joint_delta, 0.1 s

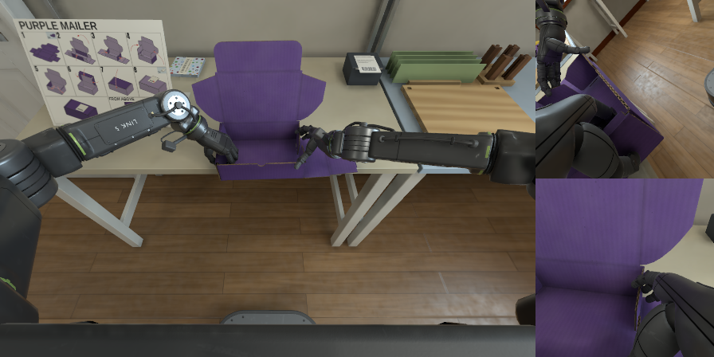R joints 82 46 -108 105 34 -29 115, 555 -77 883, 2 65 -76, 99 -11 -7, 81, tips 15 -28 92, 21 104 94, 2 109 92, -10 102 95, -24 99 77. L joints 71 40 -85 81 -74 62 117, 528 133 854, 1 7 -100, 8 99 7, 16, tips 13 -29 102, 18 -58 105, 4 -59 104, -10 -66 102, -23 -58 92. Torso joints 714. Base. Head 0 55. Camera 125 0 1372, 56 0 -83, 0 -100 0

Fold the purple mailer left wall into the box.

R495498501497496502502500t498503502i497499501m502497502r500500500l500500500 L501500500500501501501484t501491497i500508499m500503500r500503499l500501500 B500500500
